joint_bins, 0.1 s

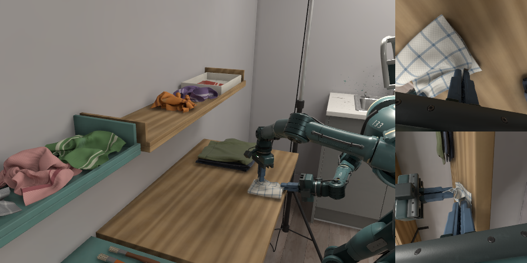R joints 23 26 -82 115 -54 -86 -12, 412 -58 820, 98 -4 -18, -18 -16 -97, 3. L joints 98 -8 -124 59 -63 65 100, 513 -58 836, 1 0 -100, 66 -75 1, 3. Torso joints 355. Base. Camera 242 1232 1509, 38 -86 -33, -91 -41 1

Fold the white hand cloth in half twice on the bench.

128 128 128 127 128 128 129 1 127 128 128 126 128 128 128 0 128 128 128 128
